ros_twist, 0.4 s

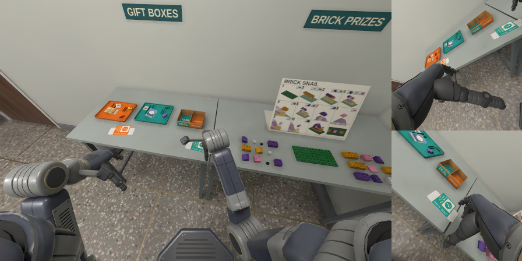R 491 -48 93, 0 0 -100, 100 0 0, 72, tips 15 -12 123, 15 105 124, 6 44 75, -10 40 67, -22 38 62. L 337 302 164, 0 0 -100, -100 0 0, 96, tips 87 21 94, 21 -106 124, 4 -106 125, -8 -25 77, -18 -27 83. Base. Head 0 49. Camera 111 1 650, 66 0 -75, 0 -100 0

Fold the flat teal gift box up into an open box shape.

right_twist: {linear: {x: 0.056, y: 0.004, z: 0.029}, angular: {x: 0.28, y: -0.02, z: -0.20}}
right_gripper: {position: 0.056}
right_thumb: {thumb_x: 0.001, thumb_y: 0.024, thumb_z: 0.004}
right_index: {index_x: 0.000, index_y: -0.028, index_z: 0.001}
right_middle: {middle_x: -0.001, middle_y: 0.000, middle_z: -0.002}
right_ring: {ring_x: 0.000, ring_y: 0.001, ring_z: -0.003}
right_little: {little_x: 0.002, little_y: 0.002, little_z: -0.003}
left_twist: {linear: {x: 0.079, y: -0.077, z: -0.038}, angular: {x: -0.25, y: -0.13, z: -0.20}}
left_gripper: {position: 0.096}
left_thumb: {thumb_x: 0.000, thumb_y: 0.000, thumb_z: 0.000}
left_index: {index_x: 0.000, index_y: 0.000, index_z: 0.000}
left_middle: {middle_x: 0.000, middle_y: 0.000, middle_z: 0.000}
left_ring: {ring_x: 0.001, ring_y: -0.006, ring_z: -0.013}
left_little: {little_x: 0.002, little_y: 0.001, little_z: -0.012}
cmd_vel: {linear: {x: 0.000, y: 0.000}, angular: {z: 0.000}}
head: {pan: 0.00, tilt: 0.00}
